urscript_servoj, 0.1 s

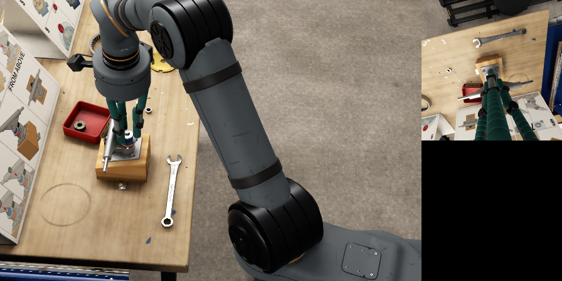R joints 17 36 41 88 -16 59 82, 465 -377 116, 1 0 -100, -49 87 -1, 22. Torso joints 818. Camera 317 417 1076, -1 -63 -77, -100 -4 5
servoj([0.2912, 0.6262, 0.7080, 1.5401, -0.2750, 1.0373, 1.4347])
rq_move(210)
set_torso([0.818])

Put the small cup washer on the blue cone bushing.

servoj([0.2882, 0.6273, 0.7153, 1.5410, -0.2725, 1.0274, 1.4395])
rq_move(219)
